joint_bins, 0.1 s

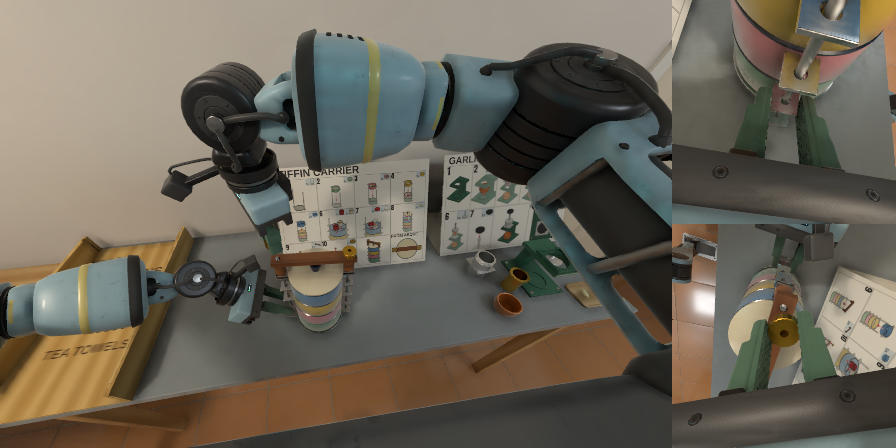R joints 131 3 -93 87 -73 88 -34, 438 66 282, 0 1 -100, 88 47 0, 23. L joints 100 45 -109 104 -58 28 -65, 438 75 50, -3 -76 -65, -100 4 0, 22. Torso joints 435. Base. Head -7 45. Camera 179 -10 568, 70 -9 -71, -13 -99 0

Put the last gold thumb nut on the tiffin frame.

125 128 132 127 125 131 91 0 128 128 128 128 128 128 128 0 128 128 128 128 128 128
